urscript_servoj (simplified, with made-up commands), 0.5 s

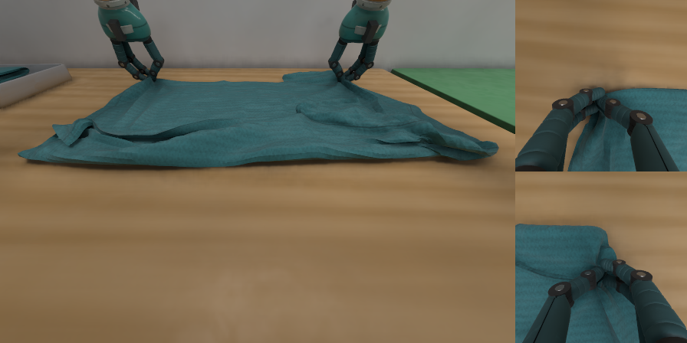R joints 79 37 -34 65 43 -86 119, 701 -220 27, 34 -5 -94, -1 -100 5, 0, tips 0 -4 145, 12 7 148, -12 8 142. L joints 89 53 -64 65 -111 70 -55, 702 277 29, 35 5 -94, 2 -100 -5, 0, tips 0 2 144, 12 -3 147, -12 -10 144. Torso joints 421. Base. Head 0 42. Camera 185 0 160, 74 0 -67, 0 -100 0
right: servoj([1.3765, 0.6432, -0.5849, 1.1286, 0.7532, -1.5049, 2.0845])
right: rq_move(255)
right: set_thumb([0.000, -0.004, 0.145])
right: set_index([0.012, 0.007, 0.148])
right: set_middle([-0.012, 0.008, 0.142])
left: servoj([1.5598, 0.9218, -1.1247, 1.1359, -1.9357, 1.2220, -0.9656])
left: rq_move(255)
left: set_thumb([0.000, 0.002, 0.144])
left: set_index([0.012, -0.003, 0.147])
left: set_middle([-0.012, -0.010, 0.144])
set_torso([0.421])
set_base([0.000, 0.000, 0.0000])
set_head([0.0017, 0.7325])

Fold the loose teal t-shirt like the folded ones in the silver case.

right: servoj([1.2984, 0.7080, -0.5487, 1.3365, 0.7181, -1.4910, 2.1612])
right: set_thumb([0.000, 0.024, 0.125])
right: set_index([0.012, -0.022, 0.131])
right: set_middle([-0.012, -0.003, 0.137])
left: servoj([1.5099, 1.0430, -1.0985, 1.3586, -2.0055, 1.1458, -0.8466])
left: set_thumb([0.000, -0.025, 0.125])
left: set_index([0.012, 0.022, 0.131])
left: set_middle([-0.012, 0.009, 0.135])
set_base([0.000, 0.000, -0.0001])
